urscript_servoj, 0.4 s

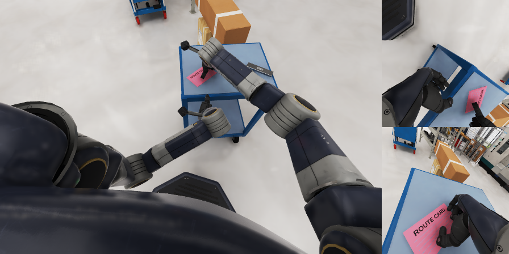R joints -14 68 -67 41 28 -62 68, 647 118 649, 2 14 -99, 100 -9 1, 27, tips 16 18 106, 16 76 107, 6 44 75, -10 40 67, -22 39 59. L joints -5 12 -40 99 -30 -89 -134, 488 75 643, 96 16 -21, 23 -14 96, 28, tips 15 -25 124, 21 -69 125, 4 -68 125, -12 -69 122, -27 -71 109. Torso joints 358. Camera 93 19 1198, 42 13 -90, 30 -96 0
servoj([-0.2465, 1.1811, -1.1720, 0.7133, 0.4905, -1.0764, 1.1788]) # right
rq_move(182) # right
set_thumb([0.016, 0.018, 0.106]) # right
set_index([0.016, 0.076, 0.107]) # right
set_middle([0.006, 0.044, 0.075]) # right
set_ring([-0.010, 0.040, 0.067]) # right
set_little([-0.022, 0.039, 0.059]) # right
servoj([-0.0951, 0.2081, -0.7003, 1.7318, -0.5168, -1.5448, -2.3467]) # left
rq_move(181) # left
set_thumb([0.015, -0.025, 0.124]) # left
set_index([0.021, -0.069, 0.125]) # left
set_middle([0.004, -0.068, 0.125]) # left
set_ring([-0.012, -0.069, 0.122]) # left
set_little([-0.027, -0.071, 0.109]) # left
set_torso([0.358])

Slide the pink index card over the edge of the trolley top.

servoj([-0.2493, 1.1767, -1.1711, 0.7047, 0.4899, -1.0688, 1.1761]) # right
set_index([0.016, 0.077, 0.107]) # right
rq_move(180) # left
